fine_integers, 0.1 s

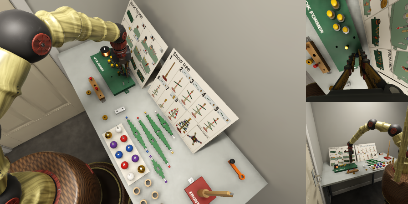R 652 271 69, 0 0 -100, 88 -48 0, 11. Base. Camera 350 -272 877, 32 33 -89, 73 -69 1
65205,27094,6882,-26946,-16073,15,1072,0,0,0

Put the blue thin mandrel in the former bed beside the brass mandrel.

65177,27137,6751,-26967,-16092,-49,30,-2,-16,-1
